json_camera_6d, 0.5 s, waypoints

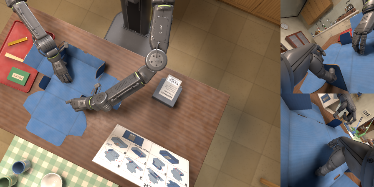R -394 -115 1056, 0 16 99, 32 94 -15, 81, tips 14 -9 103, 18 89 104, 4 90 106, -10 90 102, -23 88 86. L -325 36 980, -43 -3 90, 90 -16 42, 31, tips 16 -9 91, 13 -67 91, 5 -37 62, -8 -34 56, -18 -33 50. Base. Camera 1047, 1 -13 -99
{"right": {"position": [-0.394, -0.115, 1.056], "rotation": [0.948, -0.313, 0.050, 0.317, 0.936, -0.150], "gripper": 0.081, "thumb": [0.014, -0.009, 0.103], "index": [0.018, 0.089, 0.104], "middle": [0.004, 0.090, 0.106], "ring": [-0.010, 0.090, 0.102], "little": [-0.023, 0.088, 0.086]}, "left": {"position": [-0.325, 0.036, 0.980], "rotation": [-0.131, -0.987, -0.097, 0.896, -0.160, 0.415], "gripper": 0.031, "thumb": [0.016, -0.009, 0.091], "index": [0.013, -0.067, 0.091], "middle": [0.005, -0.037, 0.062], "ring": [-0.008, -0.034, 0.056], "little": [-0.018, -0.033, 0.050]}, "base": [0.000, 0.000, 0.000]}

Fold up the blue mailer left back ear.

{"right": {"position": [-0.393, -0.116, 1.070], "rotation": [0.943, -0.329, 0.043, 0.332, 0.936, -0.116], "gripper": 0.071, "thumb": [0.012, -0.005, 0.104], "index": [0.018, 0.089, 0.104], "middle": [0.006, 0.089, 0.107], "ring": [-0.010, 0.090, 0.103], "little": [-0.023, 0.088, 0.086]}, "left": {"position": [-0.364, 0.023, 1.029], "rotation": [-0.169, -0.984, 0.050, 0.962, -0.153, 0.224], "gripper": 0.029, "thumb": [0.013, -0.010, 0.090], "index": [0.013, -0.068, 0.091], "middle": [0.005, -0.037, 0.062], "ring": [-0.008, -0.034, 0.055], "little": [-0.018, -0.033, 0.050]}, "base": [0.000, 0.000, 0.000]}
